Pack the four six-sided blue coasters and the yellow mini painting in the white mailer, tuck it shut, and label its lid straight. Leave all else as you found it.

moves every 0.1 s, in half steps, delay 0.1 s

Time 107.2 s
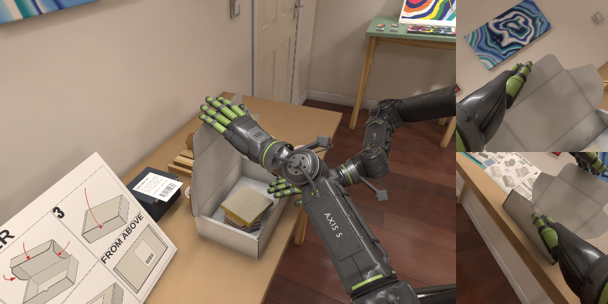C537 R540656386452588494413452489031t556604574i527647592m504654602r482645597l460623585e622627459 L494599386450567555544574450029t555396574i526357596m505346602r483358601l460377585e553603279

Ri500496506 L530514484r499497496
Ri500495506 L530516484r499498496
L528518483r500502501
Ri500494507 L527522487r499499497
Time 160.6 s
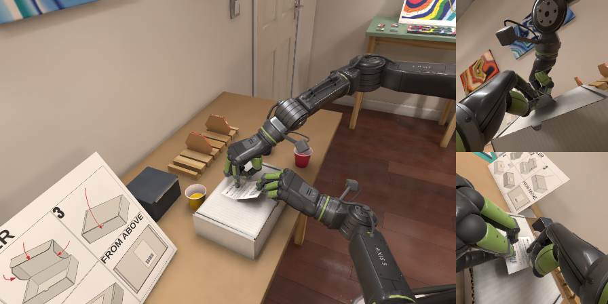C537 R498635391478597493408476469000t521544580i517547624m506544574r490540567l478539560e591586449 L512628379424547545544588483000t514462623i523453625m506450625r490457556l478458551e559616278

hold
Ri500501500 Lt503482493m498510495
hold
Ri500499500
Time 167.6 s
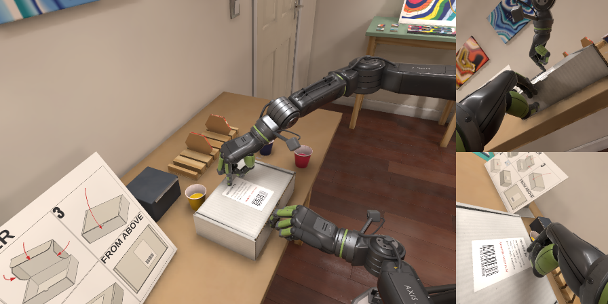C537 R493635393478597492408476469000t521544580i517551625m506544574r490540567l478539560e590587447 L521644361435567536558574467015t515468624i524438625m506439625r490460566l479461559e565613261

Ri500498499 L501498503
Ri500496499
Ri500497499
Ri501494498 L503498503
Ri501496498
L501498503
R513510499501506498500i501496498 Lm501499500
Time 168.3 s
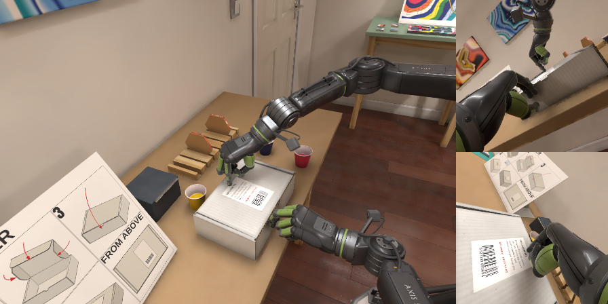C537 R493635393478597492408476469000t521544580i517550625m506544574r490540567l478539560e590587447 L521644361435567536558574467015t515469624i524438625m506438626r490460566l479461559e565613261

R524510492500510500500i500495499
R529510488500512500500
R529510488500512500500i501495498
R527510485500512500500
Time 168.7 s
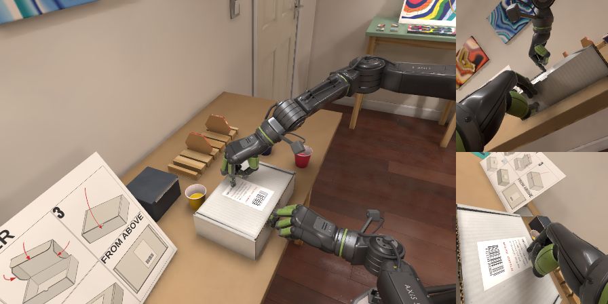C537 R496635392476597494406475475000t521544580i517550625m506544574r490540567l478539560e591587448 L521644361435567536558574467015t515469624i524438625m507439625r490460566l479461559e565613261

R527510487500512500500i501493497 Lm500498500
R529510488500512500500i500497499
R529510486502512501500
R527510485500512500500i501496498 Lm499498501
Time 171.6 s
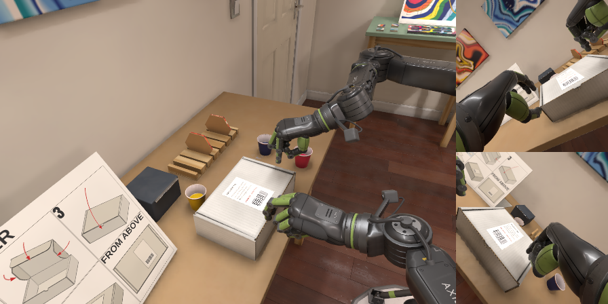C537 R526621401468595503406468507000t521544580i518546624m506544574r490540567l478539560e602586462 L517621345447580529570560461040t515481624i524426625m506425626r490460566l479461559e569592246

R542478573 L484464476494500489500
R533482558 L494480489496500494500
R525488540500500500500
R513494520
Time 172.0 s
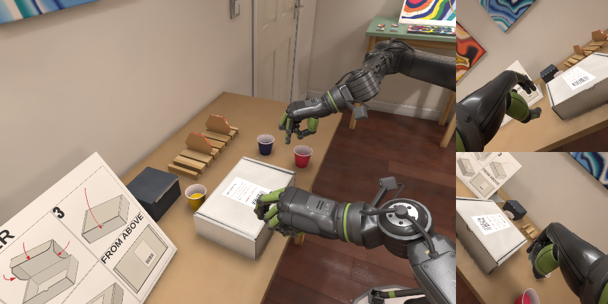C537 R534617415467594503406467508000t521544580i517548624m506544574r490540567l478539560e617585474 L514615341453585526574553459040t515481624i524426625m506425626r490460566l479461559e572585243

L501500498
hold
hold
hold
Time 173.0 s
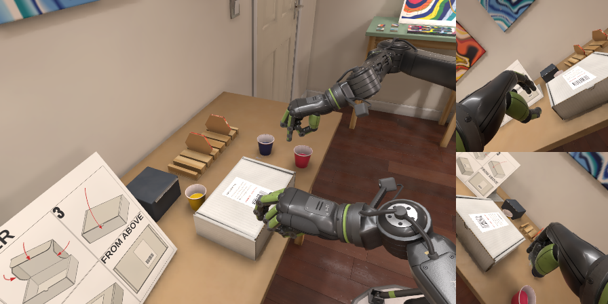C537 R535617416467594503406467508000t521544580i517548625m506544574r490540567l478539560e620585475 L514615340453585526574553459040t515481624i524426625m506425626r490460566l479461559e572585243

done
